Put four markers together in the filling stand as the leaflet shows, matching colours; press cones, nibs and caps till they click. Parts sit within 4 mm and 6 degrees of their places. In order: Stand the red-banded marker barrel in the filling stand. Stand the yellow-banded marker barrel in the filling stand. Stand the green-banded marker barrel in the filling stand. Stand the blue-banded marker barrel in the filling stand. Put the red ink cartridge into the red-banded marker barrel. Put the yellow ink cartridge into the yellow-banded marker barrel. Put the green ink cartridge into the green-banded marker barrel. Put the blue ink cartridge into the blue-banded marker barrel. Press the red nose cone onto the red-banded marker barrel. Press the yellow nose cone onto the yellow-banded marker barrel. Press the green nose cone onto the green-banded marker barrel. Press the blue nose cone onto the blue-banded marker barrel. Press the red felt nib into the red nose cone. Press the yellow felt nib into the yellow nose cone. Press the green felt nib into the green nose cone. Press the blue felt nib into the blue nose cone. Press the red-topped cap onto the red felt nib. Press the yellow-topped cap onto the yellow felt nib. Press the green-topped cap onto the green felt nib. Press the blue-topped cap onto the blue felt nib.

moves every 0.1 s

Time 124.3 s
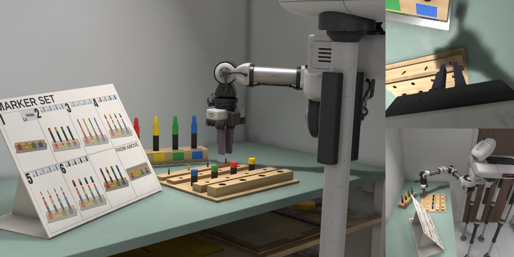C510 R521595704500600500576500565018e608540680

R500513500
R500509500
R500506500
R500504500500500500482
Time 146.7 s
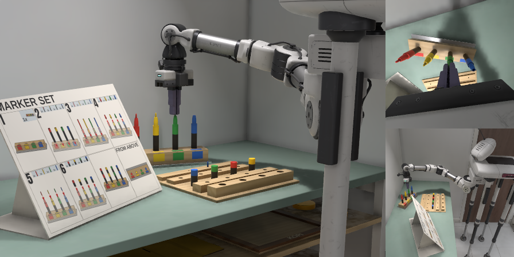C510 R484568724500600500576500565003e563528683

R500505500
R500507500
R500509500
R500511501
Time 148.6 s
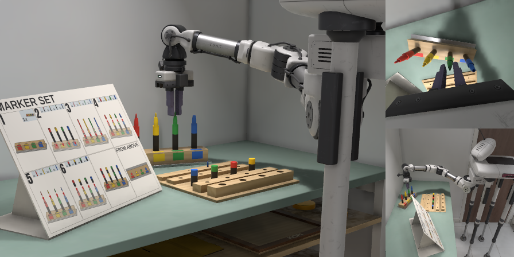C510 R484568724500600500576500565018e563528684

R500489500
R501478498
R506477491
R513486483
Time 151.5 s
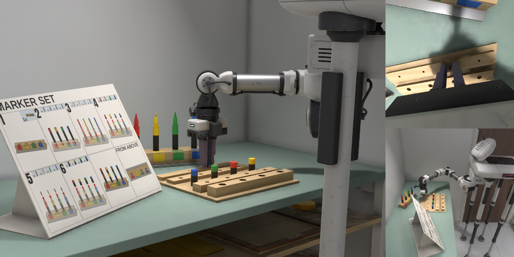C510 R508600693500600500576500565008e598542683

hold
R500500500
hold
hold
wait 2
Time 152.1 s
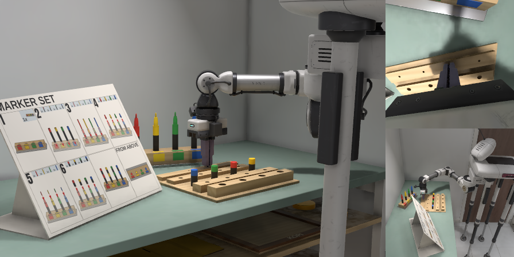C510 R508600693500600500576500565003e598542683

R500490500
R500479501
R498469507
R496464514
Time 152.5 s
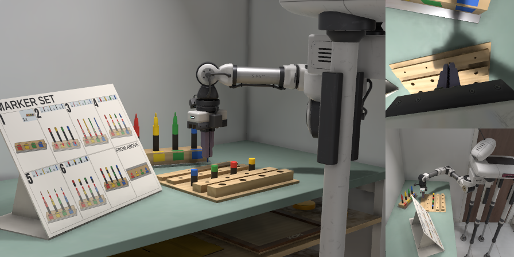C510 R508594693500600500576500565003e597538683

R494460523
R493460529
R492461533
R491462535
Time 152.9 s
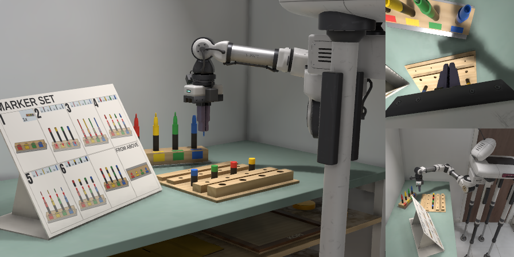C510 R505577703500600499576501565003e591530683

R490464537
R489467538
R490472537
R491479534
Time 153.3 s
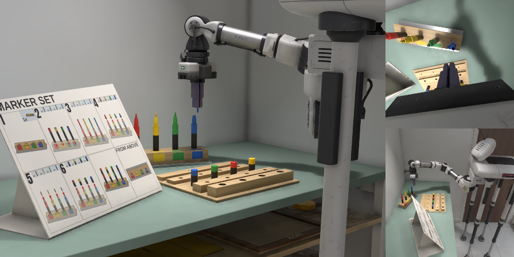C510 R501562719500600499576501565003e579524683

R493494526
R496507516
R498514507
R500513502500500500500
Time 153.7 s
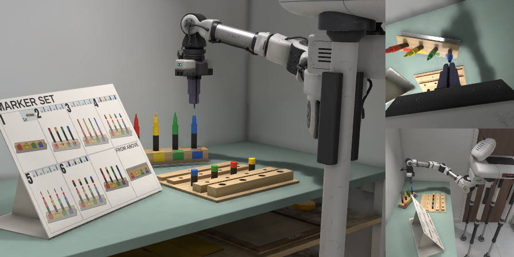C510 R498561728500600500576500565003e574525683

R500509500
R500505501
hold
R500501500
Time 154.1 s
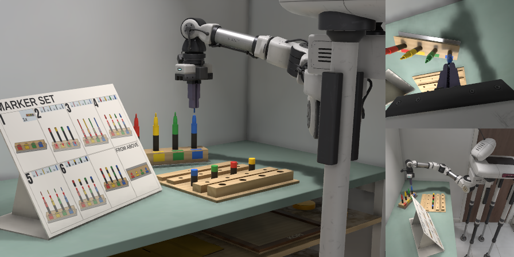C510 R498564729500600500576500565003e574526684

hold
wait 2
R500501500
R500503499
R500504499
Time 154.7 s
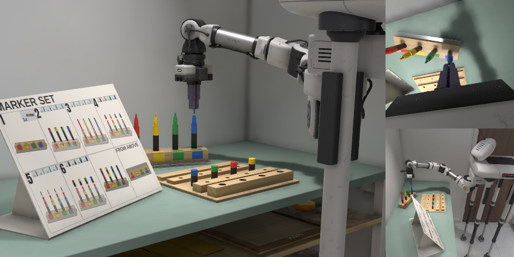C510 R498564728500600500576500565003e574526684

R500505499
R500506500
R500506500
R500506500
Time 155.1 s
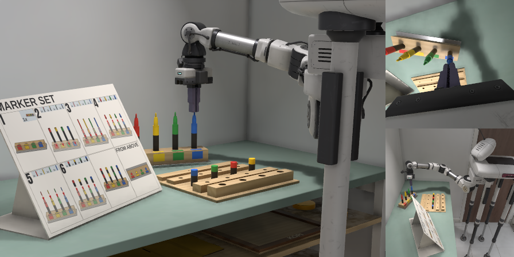C510 R498567728500600500576500565003e575528684

R499506500
R499506500
R500506499
R500506500
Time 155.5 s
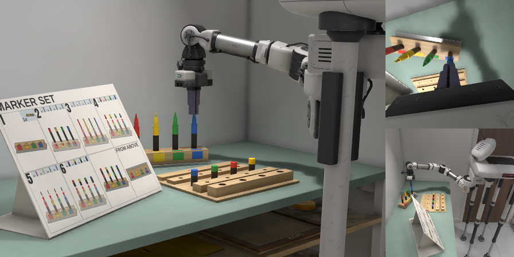C510 R498568728500600500576500565003e575528684

R500508500
R500511500
R500513501
R500501501500500500500
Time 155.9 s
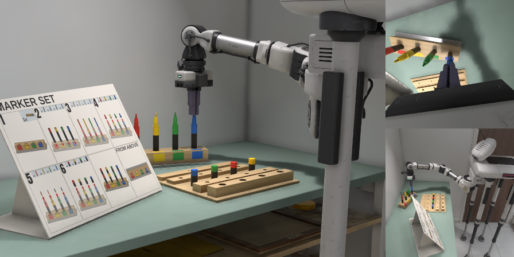C510 R498569728499600500576500565003e575529684

hold
hold
hold
hold
hold
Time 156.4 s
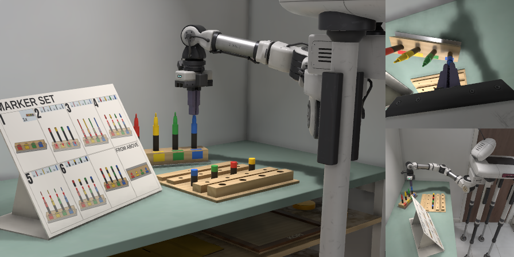C510 R498569728500600500576500565003e575529684

R500501500499500500515
hold
hold
hold
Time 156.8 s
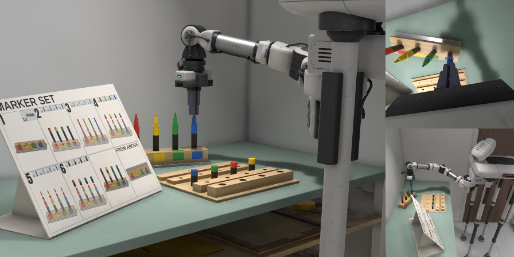C510 R498569728500600500576500565011e575529684

hold
R500499500
hold
hold
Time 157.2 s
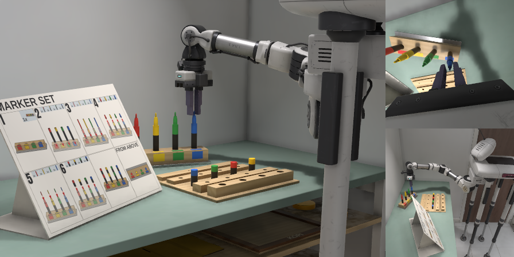C510 R498569728500600500576501565018e575529684

hold
R500491500
R501482498
R504481491
